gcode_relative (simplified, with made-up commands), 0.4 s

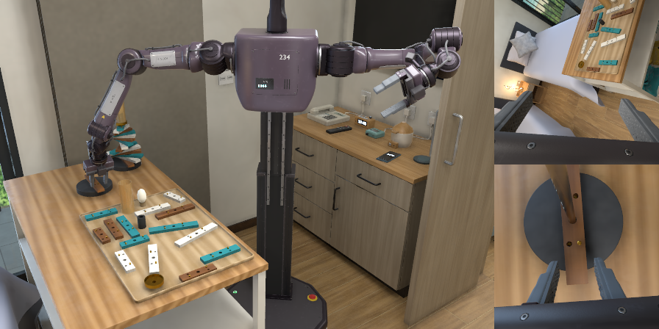R 69 -730 62, -27 -24 -93, -65 76 0, 44. L 387 331 537, 20 -84 -50, -55 33 -77, 110. Base. Camera 1786 101 951, -91 -11 -41, -12 99 0

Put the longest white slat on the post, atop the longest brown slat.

T1 G91 G1 X10.7 Y61.9 Z38.0 A-0.5 B0.2 C10.2 S43.8
T2 G91 G1 X-0.3 Y0.3 Z0.0
